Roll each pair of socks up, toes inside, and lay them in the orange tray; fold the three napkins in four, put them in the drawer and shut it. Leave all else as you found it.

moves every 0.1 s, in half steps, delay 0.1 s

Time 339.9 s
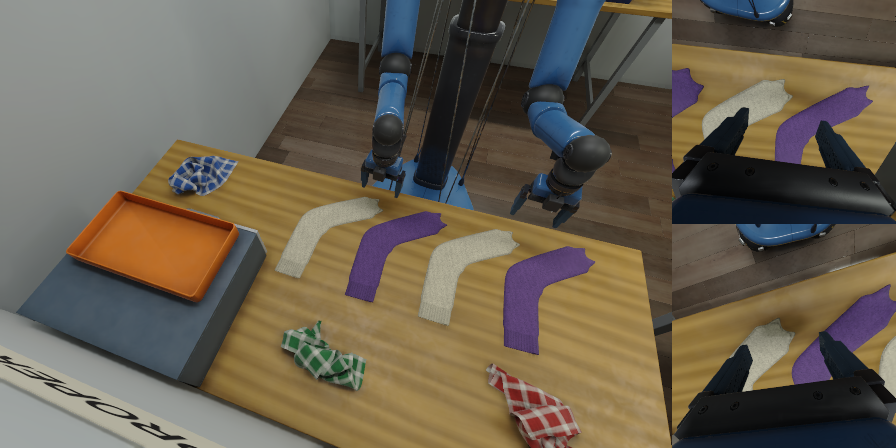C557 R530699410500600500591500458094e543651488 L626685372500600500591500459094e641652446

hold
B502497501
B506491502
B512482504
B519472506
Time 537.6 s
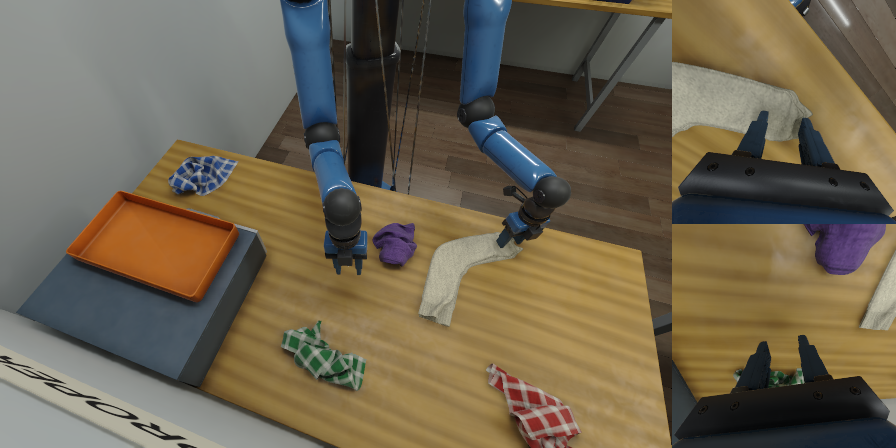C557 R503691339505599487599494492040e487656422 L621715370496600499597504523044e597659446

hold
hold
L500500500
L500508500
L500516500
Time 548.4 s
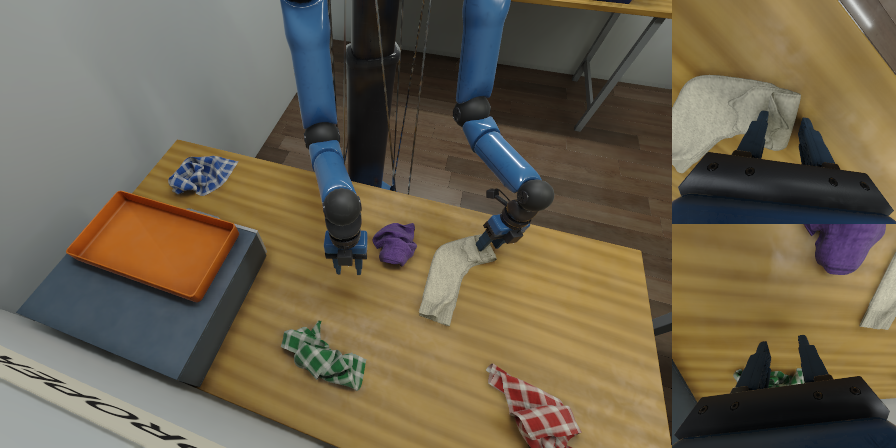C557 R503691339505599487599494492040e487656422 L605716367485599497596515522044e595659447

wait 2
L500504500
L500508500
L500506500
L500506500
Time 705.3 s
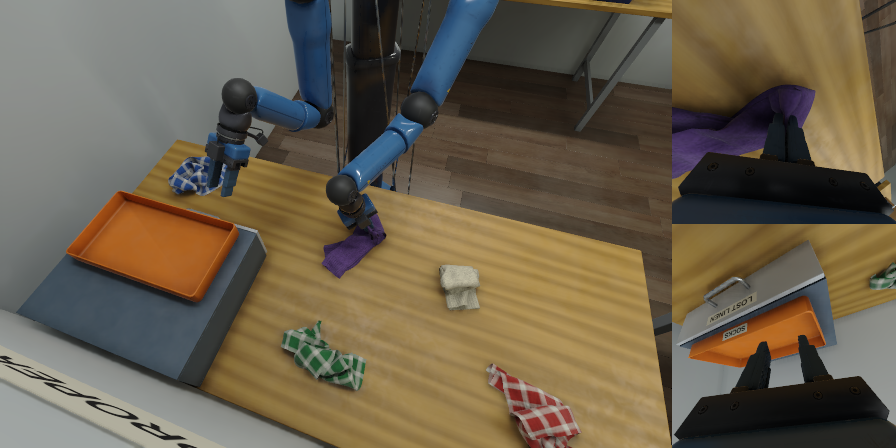C557 R424658379463579451580500439040e483663457 L519711384532594514586465537007e553647435

L491502495499500504500
L492500498499498504504
L494498498497498503500
L496496499497500503515
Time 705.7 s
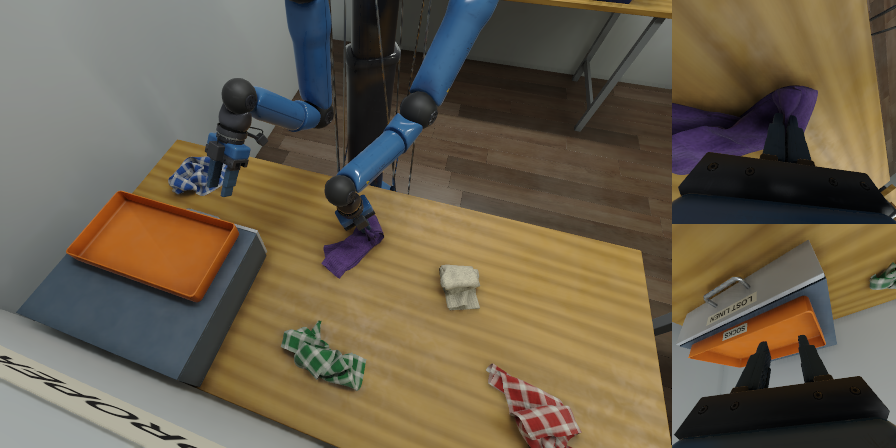C557 R424658379463579451580500439040e483663457 L516712383529595513587468538007e553647434

L494494498498500506500
L491494495498500508517
L489496495496500507500
L487496494495500509511
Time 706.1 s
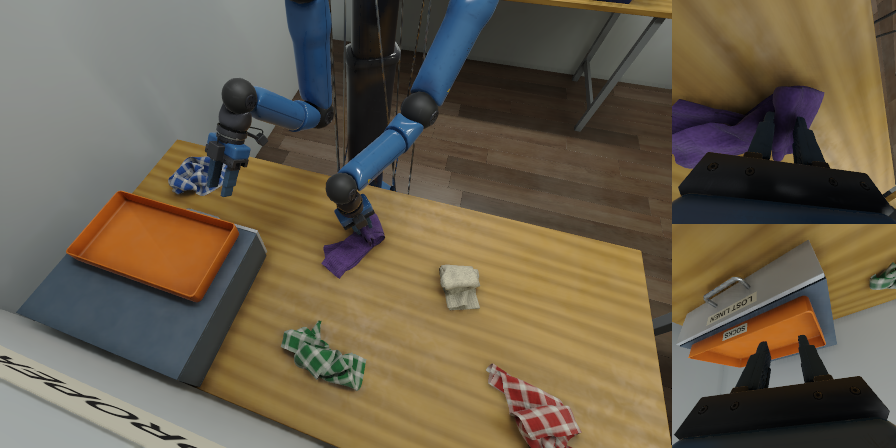C557 R424658380463579451580500439040e483663457 L515711382526596511588472539033e554647435

L485496494495500511500
L485498494495500511508
L485498496497500512500
L485498494497500512504
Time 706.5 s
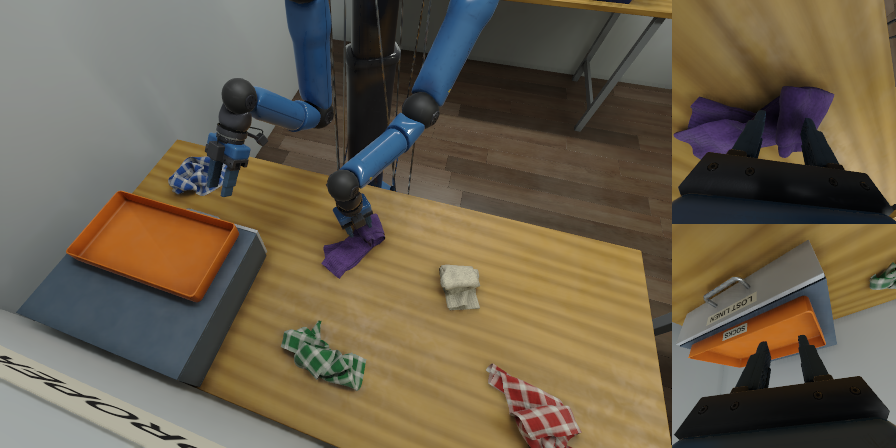C557 R424658379463579451580500439040e483663457 L512710381518598507590480539052e555648436

L485498494495500509500
L485496494495500509500
L487492494495500509500
L491486495495500509496
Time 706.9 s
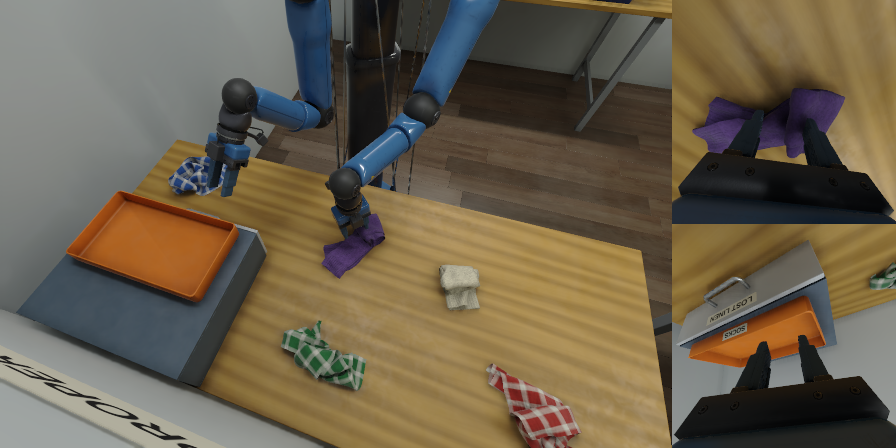C557 R424658379463579451580500439040e483663457 L509710380511599505591488540056e556649436

L498480499495500511500
L507474504494500513494
L520474510496500513500
L530478513496500513500
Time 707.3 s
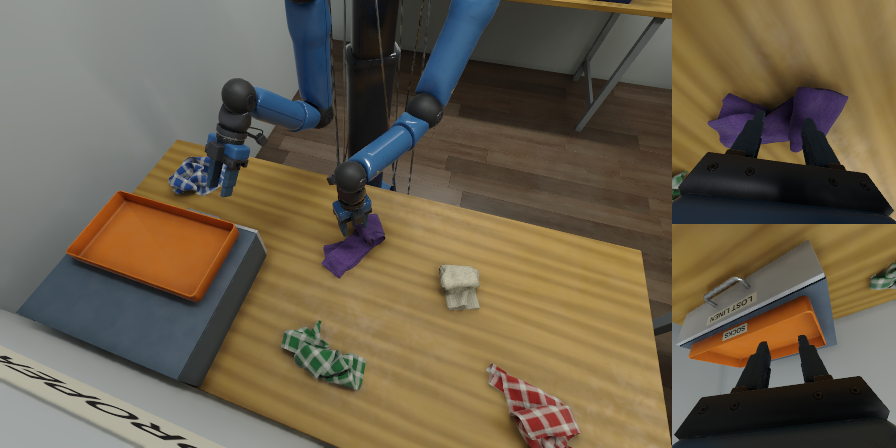C557 R424658379463579451580500439040e483663457 L508705379502600500592498540050e559652439

L539488515494500515500
L544496519494500515500
L542498520494500515500
L535498516494500513500
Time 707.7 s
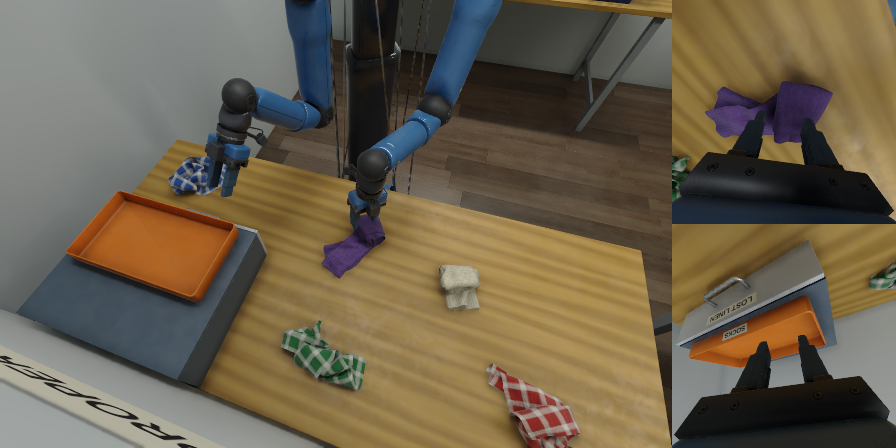C557 R424658379463579451580500439040e483663457 L516702383491600496591510540050e569658448

L526500512496500507500
L515502506499500504500
L506502502
L502500501500500500500
